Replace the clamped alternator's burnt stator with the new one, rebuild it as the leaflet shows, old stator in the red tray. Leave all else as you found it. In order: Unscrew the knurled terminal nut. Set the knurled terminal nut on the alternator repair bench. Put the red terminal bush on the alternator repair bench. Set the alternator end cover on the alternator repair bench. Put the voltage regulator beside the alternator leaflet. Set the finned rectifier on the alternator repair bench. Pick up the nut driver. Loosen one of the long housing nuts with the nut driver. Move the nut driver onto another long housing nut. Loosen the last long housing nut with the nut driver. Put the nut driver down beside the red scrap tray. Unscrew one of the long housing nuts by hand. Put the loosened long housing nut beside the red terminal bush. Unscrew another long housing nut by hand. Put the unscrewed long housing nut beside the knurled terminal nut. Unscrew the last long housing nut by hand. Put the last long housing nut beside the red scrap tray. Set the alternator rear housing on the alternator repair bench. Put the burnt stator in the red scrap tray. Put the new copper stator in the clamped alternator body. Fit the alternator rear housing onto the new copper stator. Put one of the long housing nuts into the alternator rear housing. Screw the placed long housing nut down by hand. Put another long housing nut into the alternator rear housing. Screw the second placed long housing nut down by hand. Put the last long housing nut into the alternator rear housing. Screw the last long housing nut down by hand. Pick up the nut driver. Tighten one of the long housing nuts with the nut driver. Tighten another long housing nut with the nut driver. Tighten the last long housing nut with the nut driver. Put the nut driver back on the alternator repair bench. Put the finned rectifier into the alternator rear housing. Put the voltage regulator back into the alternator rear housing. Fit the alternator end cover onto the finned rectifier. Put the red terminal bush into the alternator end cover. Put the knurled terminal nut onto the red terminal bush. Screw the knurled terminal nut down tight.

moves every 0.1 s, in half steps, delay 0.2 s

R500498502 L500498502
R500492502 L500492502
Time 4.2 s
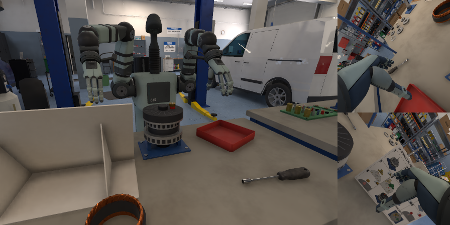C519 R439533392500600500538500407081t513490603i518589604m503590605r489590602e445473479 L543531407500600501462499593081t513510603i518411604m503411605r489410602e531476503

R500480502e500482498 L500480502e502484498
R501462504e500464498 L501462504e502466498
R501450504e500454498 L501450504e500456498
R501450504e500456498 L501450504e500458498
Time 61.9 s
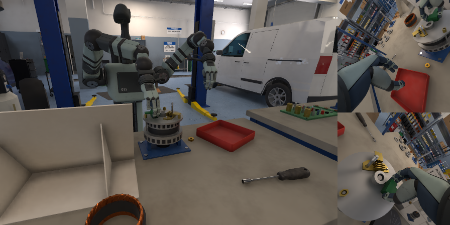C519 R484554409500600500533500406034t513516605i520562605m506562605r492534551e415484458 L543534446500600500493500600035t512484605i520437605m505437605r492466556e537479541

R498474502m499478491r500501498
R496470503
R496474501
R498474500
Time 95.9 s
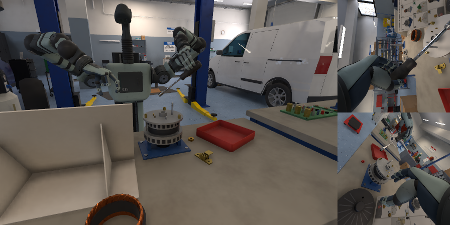C519 R439534415521598498597479489057t513505605i520575606m505574606r492534555e348489459 L522514434546578457538526589026t513481604i518443605m504442605r490443602e545485534

L490500510476522481500
L492500512476522481500
L492500512476522482500
L492500512474520483500
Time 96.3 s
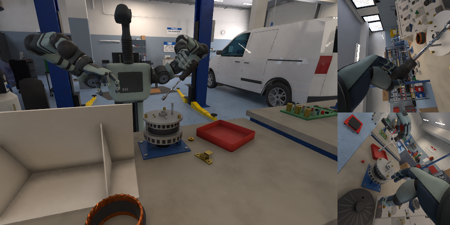C519 R439534415521598498597479489057t513505605i520575606m505574606r492534555e348489459 L520513436549559436558533575026t513481604i518443605m504442605r490443602e551494539

L490500510474520483500
L490500510472522485500
L492498510473522487500
L494500511471522488500t502467487
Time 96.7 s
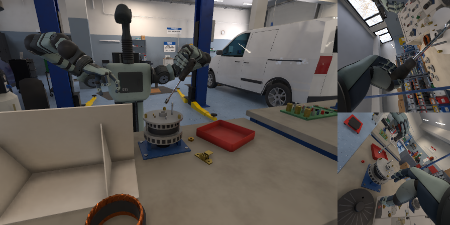C519 R439534415521598498597479489057t513505605i520575606m505574606r492534555e348489459 L518513437544540420573537558026t513481604i518443605m504442605r490443602e557506545

L494500511471522488500
L494498509471520488500
L493498507474518491500
L493500507478516492500
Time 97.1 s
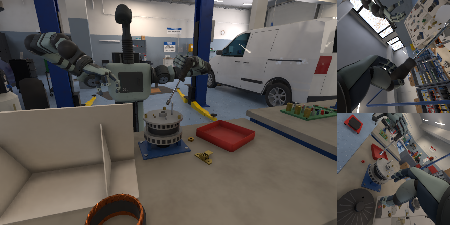C519 R439534415521598498597479489057t513505605i520575606m505574606r492534555e348489459 L516513438534521409582540540026t513481604i518443605m504442605r490443602e559521551

L495498507480512494500
L497498505487508497500
hold
hold
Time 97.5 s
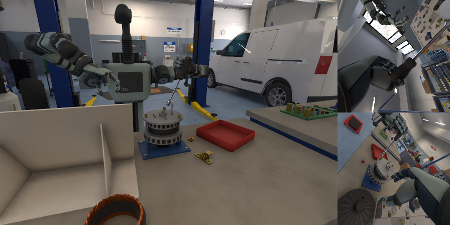C519 R439534415521598498597479489057t513505605i520575606m505574606r492534555e348489459 L515512439524504403588540524026t513481604i518443605m504442605r490443602e560527554

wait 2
L494500499498500500500
L489502498
L492502500498498502500t503467487r500506498
hold
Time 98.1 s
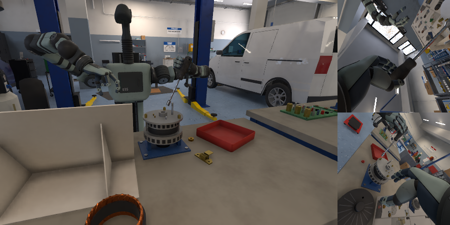C519 R439534415521598498597479489057t513505605i520575606m505574606r492534555e348489459 L515512439523501403589541521026t513481604i518443605m504442605r490443602e560527554

hold
L498498502499502504500
L498498500500502508500
L498498500500500508500
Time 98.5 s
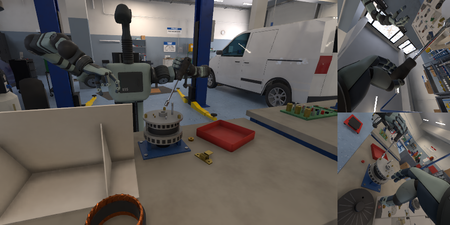C519 R439534415521598498597479489057t513505605i520575606m505574606r492534555e348489459 L514513439524501403588542522026t513481604i518443605m504442605r490443602e560527553

L496498501499500506500
hold
L498498502
hold
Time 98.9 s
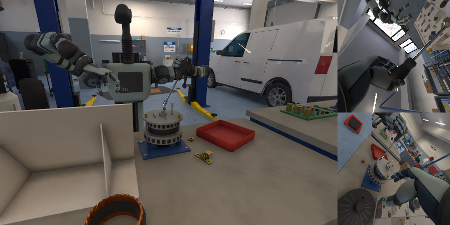C519 R439534415521598498597479489057t513505605i520575606m505574606r492534555e348489459 L514513439523502403586546521026t513481604i518443605m504442605r490443602e560526552

hold
L496502501502500498500
L494506501503500495500
L494506501
L494504501
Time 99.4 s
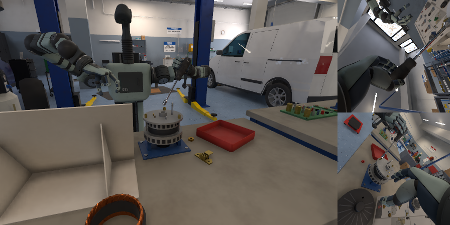C519 R439534415521598498597479489057t513505605i520575606m505574606r492534555e348489459 L514513439523502403586546521026t513481604i518443605m504442605r490443602e560526552

L492502500507488503500
L491500498511480504500
L491498498498508498500
L496500501482536493500
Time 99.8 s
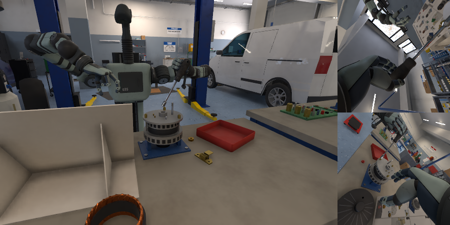C519 R440534416521598498597479489057t513505605i520575606m505574606r492534555e348489459 L513514438526505404586545525026t514481604i518443605m504442605r490443602e560525551

L496498501493508497500
L490494500511472504500
L486492501502492502500
L493496504487528495500
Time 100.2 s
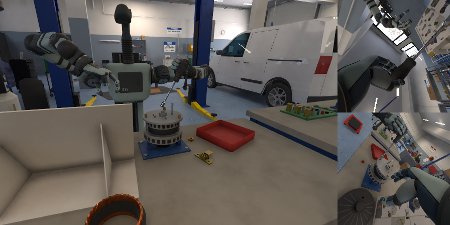C519 R440534415521598498597479489057t513505605i520575606m505574606r492534555e348489459 L512515438519502402588544518026t514481604i518443605m504442605r490443602e560525550

L500500500498508498500
L498498498513470505500
L495496503509478504500
L497496507495508497500
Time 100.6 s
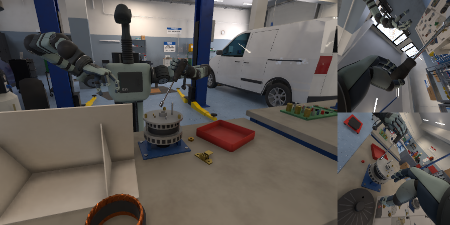C519 R439534415521598498597479489057t513505605i520575606m505574606r492534555e348489459 L510514437517501401589544515026t514481604i518443605m504442605r490443602e560524549

L503500504491516498500
hold
hold
hold
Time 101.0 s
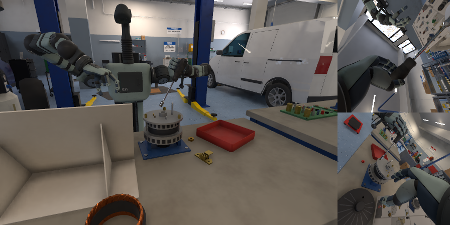C519 R439534415521598498597479489057t513505605i520575606m505574606r492534555e348489459 L510514437523503403587544522026t514481604i518443605m504442605r490443602e560524549

hold
hold
L507492507
L514486509
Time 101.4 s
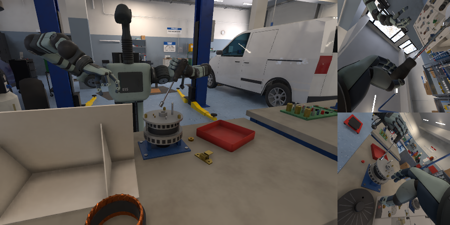C519 R439534415521598498597479489057t513505605i520575606m505574606r492534555e348489459 L510514437522503403587545521026t514481604i518443605m504442605r490443602e560524549

L516488509
L514494507
L509500506
hold
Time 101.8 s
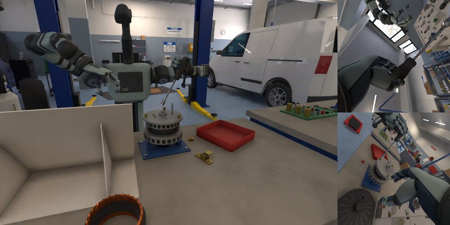C519 R439534415521598498597479489057t513505605i520575606m505574606r492534555e348489459 L512512438522503403587545521026t514481604i518443605m504442605r490443602e560525551

hold
hold
L498498502501500496500
L498498502500500492500
L498498502500500492500
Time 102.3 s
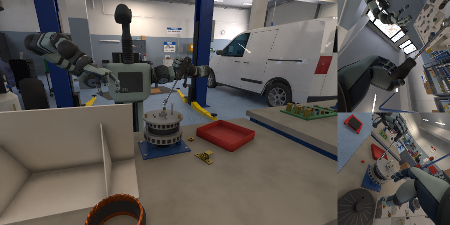C519 R439534415521598498597479489057t513505605i520575606m505574606r492534555e348489459 L514512439522503403587545521026t514481604i518443605m504442605r490443602e560526553

L498498502499500494500
hold
hold
L496504501500498498500
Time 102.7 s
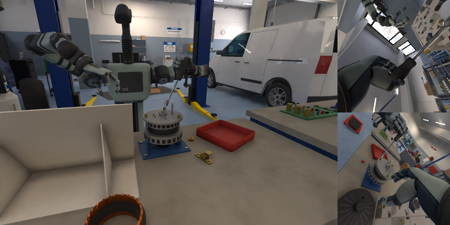C519 R439534415521598498597479489057t513505605i520575606m505574606r492534555e348489459 L514513439522502403589540521026t514481604i518443605m504442605r490443602e560526553

L494508499499498496500
L494508499
L496504501502498500500
L492500500507486503500
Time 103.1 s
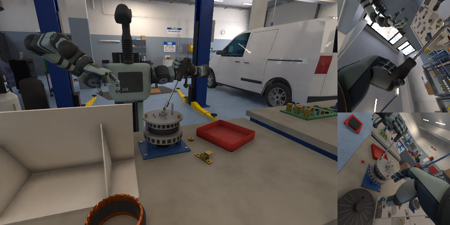C519 R439534415521598498597479489057t513505605i520575606m505574606r492534555e348489459 L513513439523501403590539522026t514481604i518443605m504442605r490443602e560526553

L489498498509480504500
L489500498498510498500
L494502501484536493500
L496502499496510499500
